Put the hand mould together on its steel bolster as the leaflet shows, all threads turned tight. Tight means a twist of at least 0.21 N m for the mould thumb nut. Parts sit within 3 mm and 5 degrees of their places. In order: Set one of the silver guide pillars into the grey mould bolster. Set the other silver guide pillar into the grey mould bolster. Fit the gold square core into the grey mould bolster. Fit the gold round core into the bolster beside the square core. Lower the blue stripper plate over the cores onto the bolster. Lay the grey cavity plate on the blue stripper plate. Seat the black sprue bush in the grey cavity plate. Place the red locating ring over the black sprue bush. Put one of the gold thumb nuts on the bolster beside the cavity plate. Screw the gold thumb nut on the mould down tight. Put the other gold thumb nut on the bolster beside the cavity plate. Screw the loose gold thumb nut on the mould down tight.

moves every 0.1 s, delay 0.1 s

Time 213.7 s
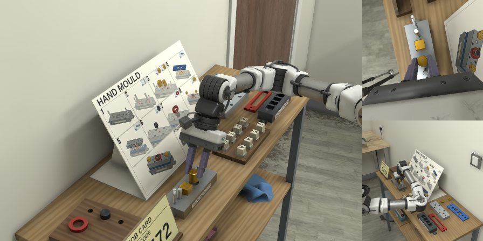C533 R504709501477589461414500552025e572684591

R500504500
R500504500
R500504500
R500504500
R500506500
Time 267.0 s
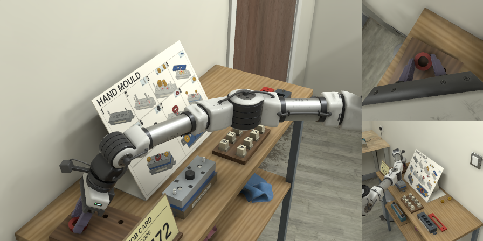C533 R433712464451587489476499597042e537666521

R526479513
R537484518
R544487521499499500500
R546489523e514494554
R547490523e516495548
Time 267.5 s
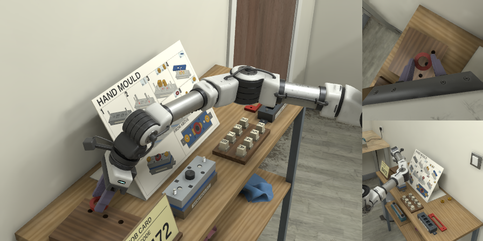C533 R450702473451586488476499597042e542660548

R547492523
R547491522
R548491523
R548492523
R547493523
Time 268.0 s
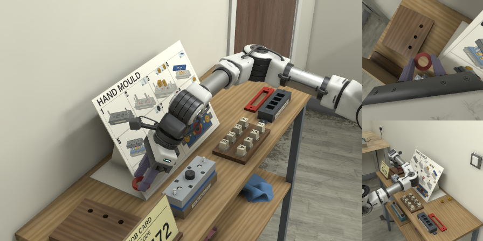C533 R476698485451586488476499597042e553656571

R546494522
R543497520
R537500518
R526506513499500500500
R515510507
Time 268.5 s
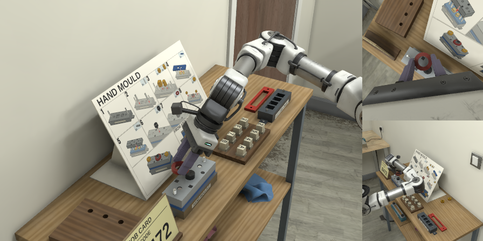C533 R498696496451586488476500597042e566655585

R507508503
hold
hold
hold
R500502500
R501504500501500499500
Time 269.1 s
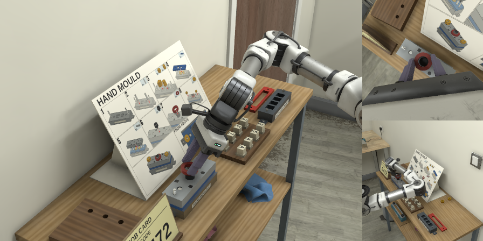C533 R501699497451586487476500597042e567657587

R501505500
R500505500501500500500
R500506500
R500506500
R500505500
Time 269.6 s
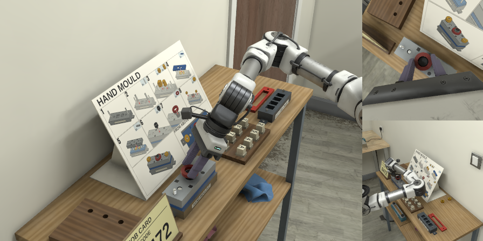C533 R501702497452587489476499597042e566657586

R500505500
R500506500
R500506500
R500504500
hold
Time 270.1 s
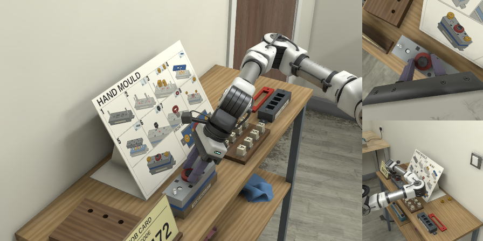C533 R501705497452587489476499597042e566659587

hold
R500501500500500500512
hold
hold
hold
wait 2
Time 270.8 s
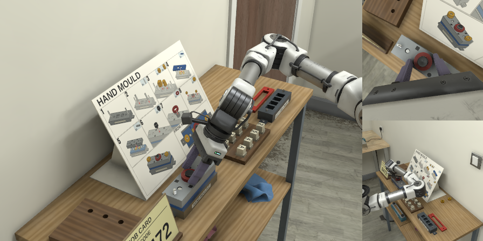C533 R501705497452587488476499597054e566659587

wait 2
R501488502
R502478506
R506478517
R510485530500500499496
R513491542
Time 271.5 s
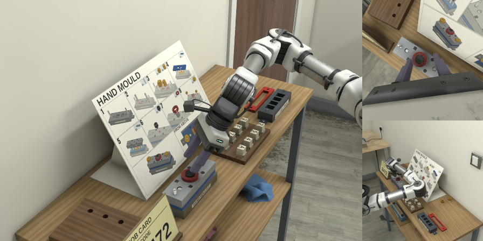C533 R503697504452587488476499597054e573656591

R516496548
R517498550e546513529
R517500551501500499500e546514525
R517501551
R517500551
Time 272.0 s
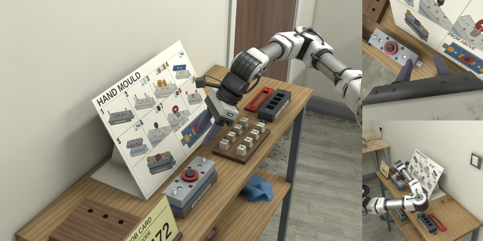C533 R512696531453587489475499597054e597662606

R518500551500500499500
R518501551
R517501551
R516500551
R516500551500501499500
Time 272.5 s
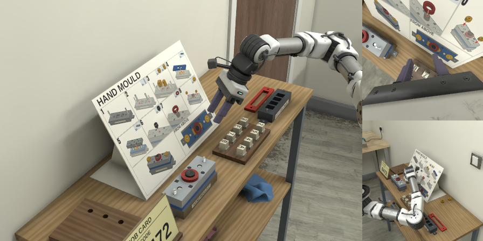C533 R521696558453588488475500597050e623669611

R515501551
R513503552501500499500
R509505553501500499500e522514498
R502508552
R495511550500500499500
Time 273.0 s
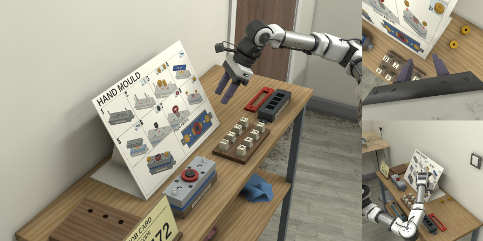C533 R527698586454588489476500597050e637676611

R483515545
R473519538
R470523529501500499500
R472524522
R480522514
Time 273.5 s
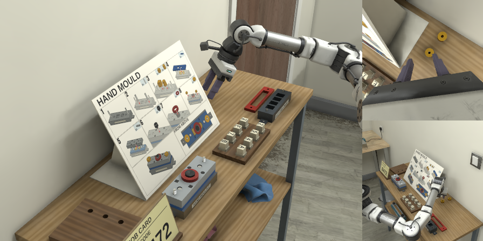C533 R514708605456589488475500597050e628680611

R489518507
R496511502
hold
hold
hold
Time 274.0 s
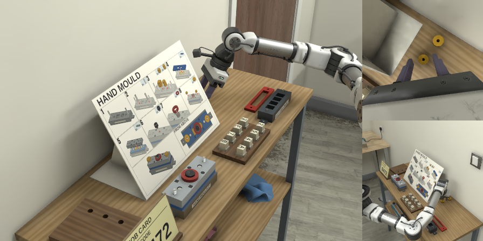C533 R512713607456589489475500597050e626682611

R499507500
R498514500500501500500
R498516499
R499513499
R500507500
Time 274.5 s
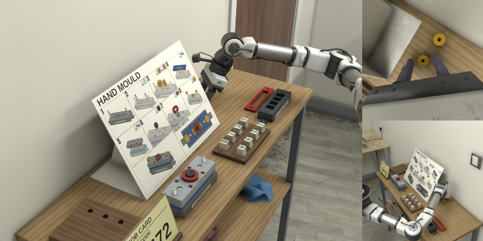C533 R511719607456589489476500597050e626685610

R500503500
hold
R500500500500500500460
R500500500500500500460
R500500500500500500460
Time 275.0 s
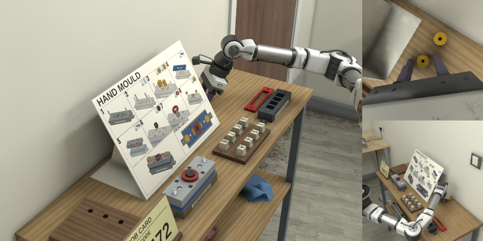C533 R511720607456589489476500597046e626685610

R500500500500500499460
R500500500500500499469
R500500500500500500500
hold
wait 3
R502487499
